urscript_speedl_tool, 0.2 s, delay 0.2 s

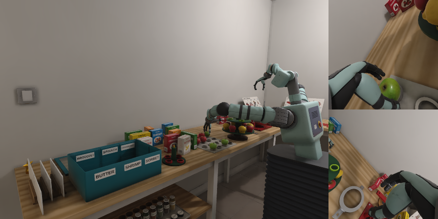R 843 67 1725, 0 100 0, -65 0 76, 51, tips 12 7 104, 18 71 105, 4 71 105. L 370 430 1599, 0 100 0, 19 0 -98, 62, tips 13 -2 104, 18 -77 106, 3 -76 105. Base. Camera 479, 0 15 99, 100 -1 0

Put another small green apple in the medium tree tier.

speedl(in_tool([0.000, 0.000, 0.000, 0.00, 0.00, 0.00]), a=5) # right
rq_move(92) # right
set_thumb([0.000, 0.000, 0.000]) # right
set_index([0.000, 0.000, 0.000]) # right
set_middle([0.000, 0.000, 0.000]) # right
speedl(in_tool([-0.002, 0.000, 0.004, 0.00, 0.00, 0.00]), a=5) # left
rq_move(105) # left
set_thumb([0.001, -0.016, 0.000]) # left
set_index([0.000, 0.014, 0.000]) # left
set_middle([0.000, 0.020, 0.000]) # left
set_base([0.000, 0.000, 0.00])
